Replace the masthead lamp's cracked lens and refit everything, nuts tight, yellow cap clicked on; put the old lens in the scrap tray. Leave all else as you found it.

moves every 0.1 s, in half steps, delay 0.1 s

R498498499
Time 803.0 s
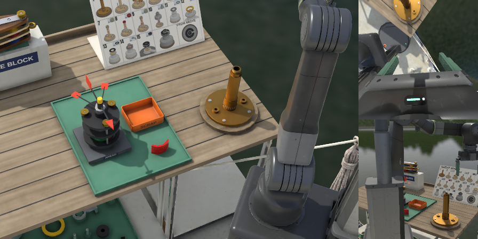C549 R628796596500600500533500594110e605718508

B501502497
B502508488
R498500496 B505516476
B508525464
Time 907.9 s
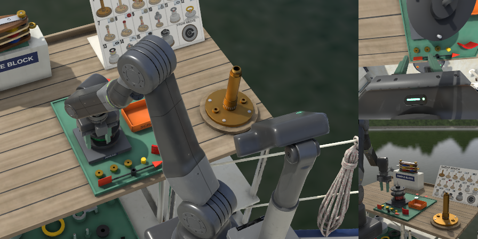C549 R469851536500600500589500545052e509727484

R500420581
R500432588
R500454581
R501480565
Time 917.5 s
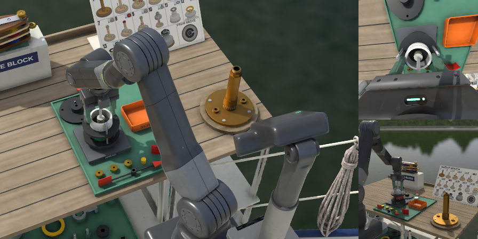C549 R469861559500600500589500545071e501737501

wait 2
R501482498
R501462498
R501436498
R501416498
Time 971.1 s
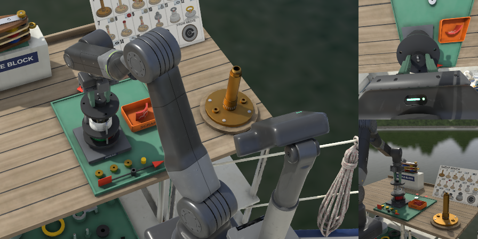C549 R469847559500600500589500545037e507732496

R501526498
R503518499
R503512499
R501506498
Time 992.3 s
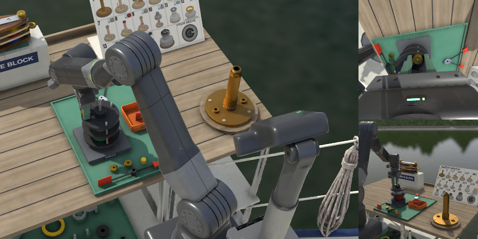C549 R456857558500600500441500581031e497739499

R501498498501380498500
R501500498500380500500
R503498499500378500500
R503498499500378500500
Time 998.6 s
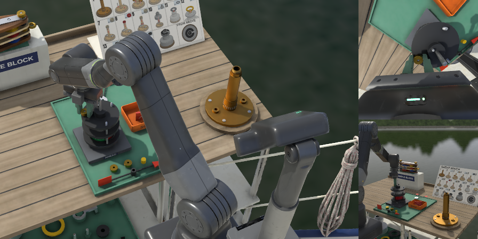C549 R457857558500600500591500459023e497739500

R500498500500606500500
R500498500500616500500
R500498500500618500500
R500498500500618500500
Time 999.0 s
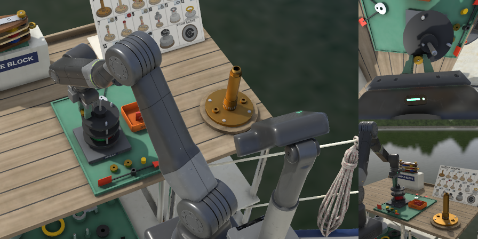C549 R457857558500600500532500405023e497739499

R500498500500616500500
R500498500500616500500
R500498500500592500500
R499498502500546500500
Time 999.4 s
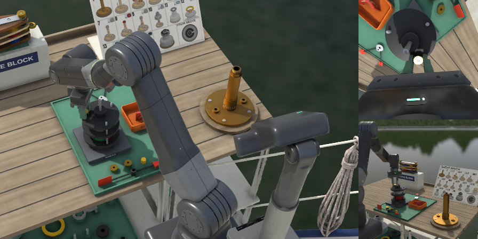C549 R457857558500600500456500410023e497739499

R499498502500514500500
hold
hold
R499498502502500501510
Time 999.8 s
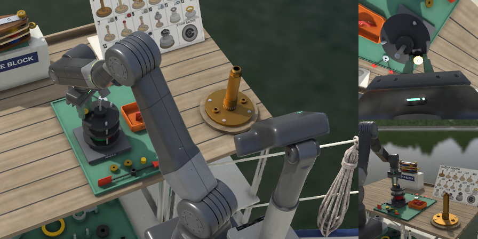C549 R457857558501600500450500413023e497739499

hold
hold
hold
hold
hold
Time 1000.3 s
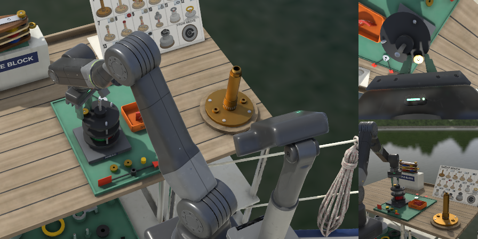C549 R456857558500600500450500413033e497739499

R504486498
R504464498
R506436494500484500500
R510412488500454500500
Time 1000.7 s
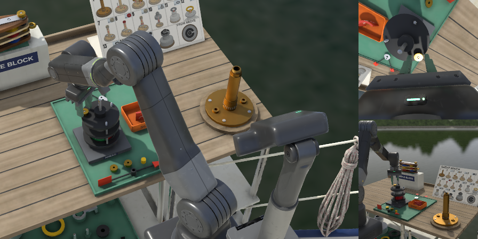C549 R457850558500600500454500411033e500736497

R524408470500428500500
R547424447500410500500
R559460431500400500500
R561500428500398500500
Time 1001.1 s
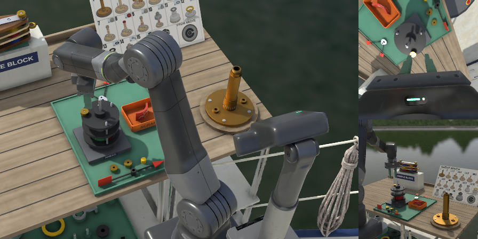C549 R467835546500600501524501403033e512726485

R557536435498398499500
R549560444498396499500
R539576454500396500500
R531584463500398500500
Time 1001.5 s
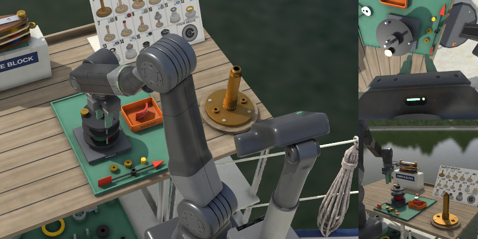C549 R476849535499600500585501447033e515724481

R526592471501398498500
R521598475501396498500
R515602481500402500500
R510602488500412500500
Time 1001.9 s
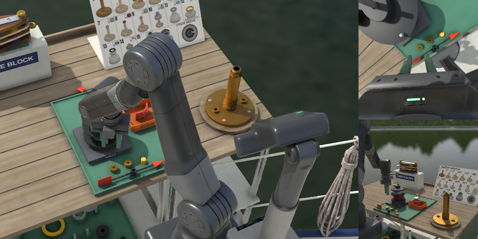C549 R480870530500600500599500517033e505730489

R507588493500432500500
R505560496500456500500
R504532498500478500500
R503512499
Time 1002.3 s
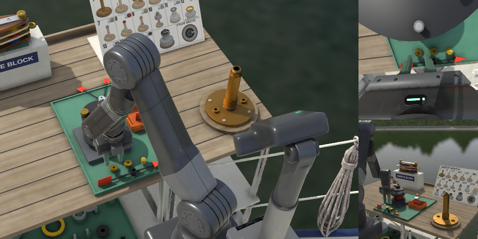C549 R481882530500600500590500544033e496738496

hold
hold
hold
R501510498
R501522498
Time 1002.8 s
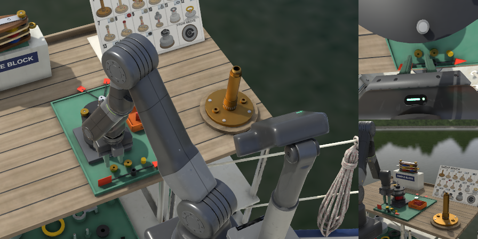C549 R481883530500600500590500544033e495739497

R501532498500498500500
R501536498
R501528498
R501516498
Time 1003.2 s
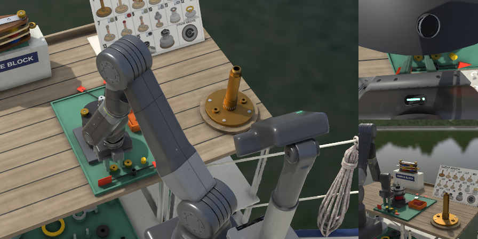C549 R481890530500600500589500545033e490744501

R503506499
hold
hold
R501498498502500501467
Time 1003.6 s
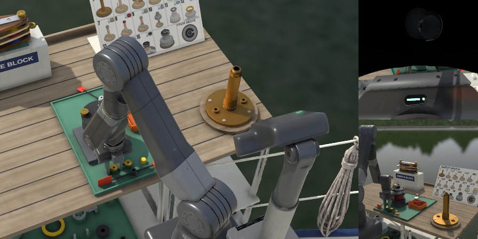C549 R481891530500600500589500545033e490745501

hold
hold
hold
hold
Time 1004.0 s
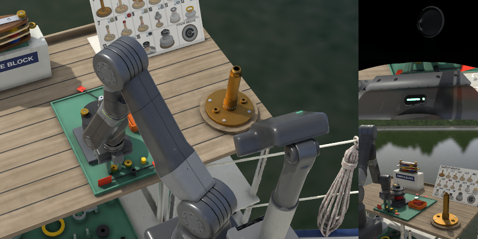C549 R481891530500600501589500545024e489745501

hold
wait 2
R503488499
R503472499500494500500
R502446501500464500500
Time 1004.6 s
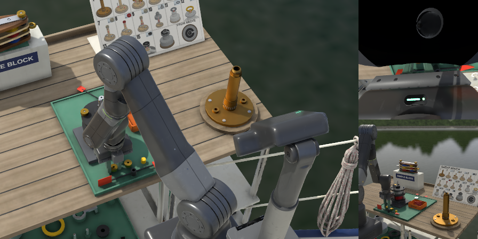C549 R481887530500600500587500549024e491743500

R499426502500428500500
R499420504500406500500
R498426506500396500500
R498430511500392500500
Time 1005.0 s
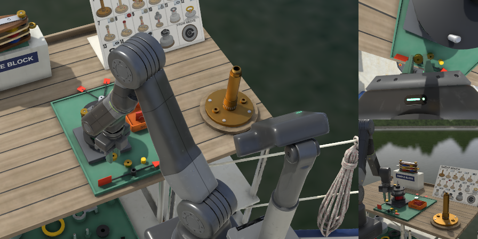C549 R480871531499600500534500594024e502733492

R497434512501392498500
R496438517501392498500
R495440518500392500500
R494440524500394500500
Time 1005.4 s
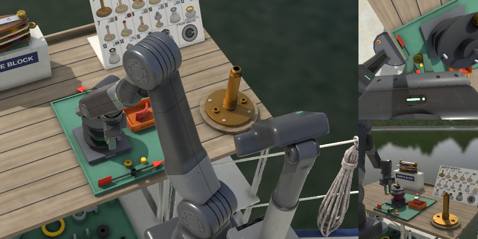C549 R479858535500600500456500590024e510727486

R490442529500394500500
R485446541500394500500
R483456548500398500500
R485486548502414501500
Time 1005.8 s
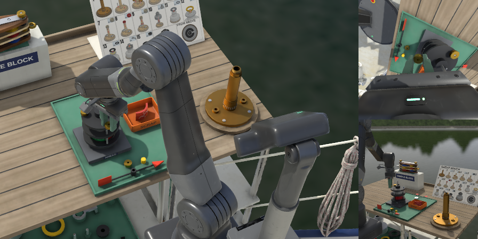C549 R475847544500600499407500536024e513726486

R489514538502434501500
R494524520500462500500
R498520506501480498500
R501514498502460501500
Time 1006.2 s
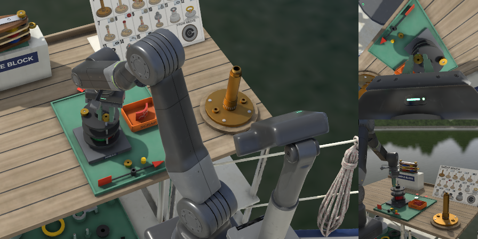C549 R474852548500600500400500507024e509729491

R502508497502428501500
R501506498500410500500
R501508498500412500500
R501506498500444500500
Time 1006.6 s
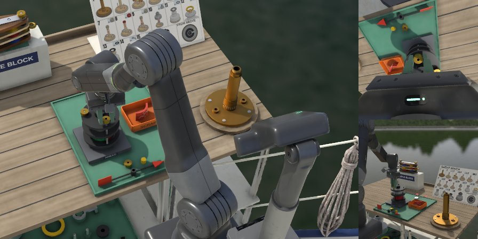C549 R474854548500600500414500449024e508730492

hold
hold
hold
R503506499
R503514499502508501500
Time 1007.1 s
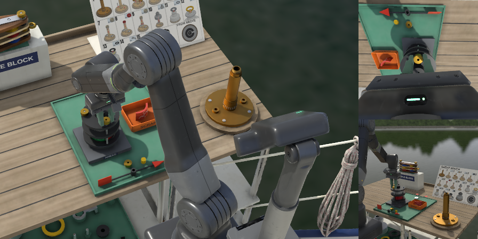C549 R474854548500600500416500446024e508730492

R501512498502550501500
R500502500500594500500
R500502500499616502500
R500502500499622502500
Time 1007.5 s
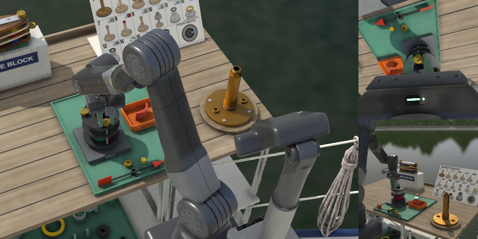C549 R474856548500600500400500500024e507730493

R500502500500624500500
R502502501500622500500
R502502501499622502500
R502502501500622500500
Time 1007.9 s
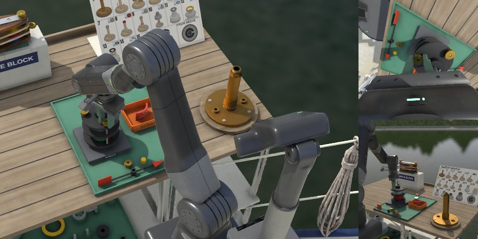C549 R474856548500600500438500578024e507731493

R500502500500622500500
R500502500500622500500
R500502500500624500500
R502502501500624500500
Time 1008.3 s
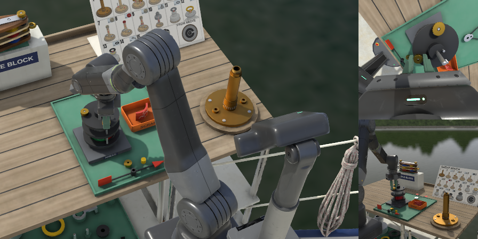C549 R474856548500600500523500597024e507731493

R502502501500622500500
R502502501500622500500
R500502500499622502500
R500502500499622502500
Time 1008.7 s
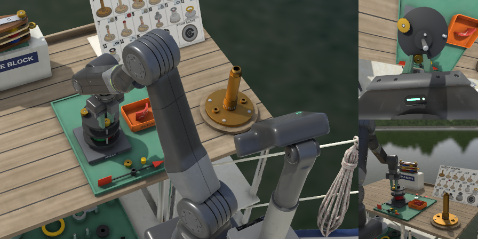C549 R474856548500600500590500543024e507731493

R500502500500622500500
R500502500500624500500
R500502500499624502500
R500502500500622500500
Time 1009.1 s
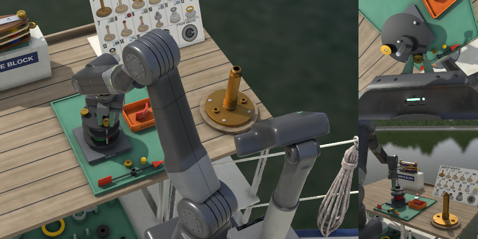C549 R474856548500600500590500456024e507731493

R500502500500622500500
R500502500502622501500
R500502500502622501500
R500502500500622500500
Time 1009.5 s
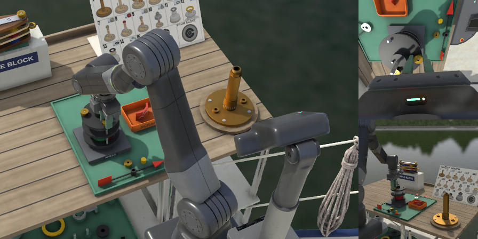C549 R474856548500600500532500405024e507731493

R500502500500622500500
R500502500500614500500
R500502500500574500500
hold
